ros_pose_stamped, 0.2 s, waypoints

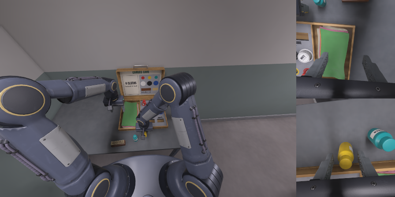R 346 8 58, 1 0 -100, -1 100 0, 48. L 436 180 233, 1 0 -100, 0 100 0, 69. Base. Head -3 49. Camera 51 -3 781, 66 -3 -75, -5 -100 0
right_pose: {position: {x: 0.3456, y: 0.0083, z: 0.0580}, orientation: {x: -0.004, y: 1.000, z: -0.002, w: 0.003}}
right_gripper: {position: 0.0476}
left_pose: {position: {x: 0.4364, y: 0.1805, z: 0.2331}, orientation: {x: -0.001, y: 1.000, z: 0.002, w: 0.003}}
left_gripper: {position: 0.0686}
base: {forward: 0.0000, left: 0.0000, turn_left: 0.000}
head: {pan: -0.049, tilt: 0.851}

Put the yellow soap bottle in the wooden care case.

right_pose: {position: {x: 0.3456, y: 0.0083, z: 0.0440}, orientation: {x: -0.007, y: 1.000, z: -0.001, w: 0.003}}
left_pose: {position: {x: 0.4355, y: 0.1796, z: 0.2332}, orientation: {x: -0.007, y: 1.000, z: 0.002, w: 0.003}}
base: {forward: -0.0001, left: -0.0007, turn_left: 0.000}
head: {pan: -0.047, tilt: 0.851}
